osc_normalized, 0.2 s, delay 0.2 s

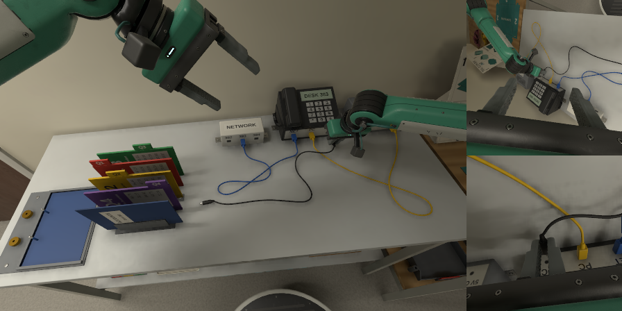R 642 -211 44, 31 1 -95, 0 100 0, 11. L 484 123 416, 0 -70 -71, -1 71 -70, 79. Base. Camera 178 134 643, 59 -1 -80, -8 -100 -5

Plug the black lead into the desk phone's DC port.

[0.000, 0.000, 0.000, 0.000, 0.000, 0.000, 1.00, 0.000, 0.000, 0.000, 0.000, 0.000, 0.000, -0.44, 0.000, 0.000, 0.000]
